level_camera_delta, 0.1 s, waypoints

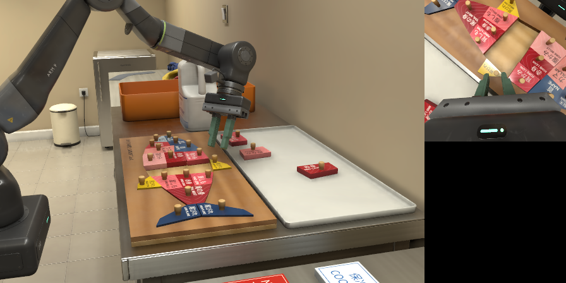R 8 344 1093, -24 90 -37, -84 0 55, 27. Base. Camera 417, -1 30 95, 100 2 0

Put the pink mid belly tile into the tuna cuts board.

R513491515505493498500 B500500500
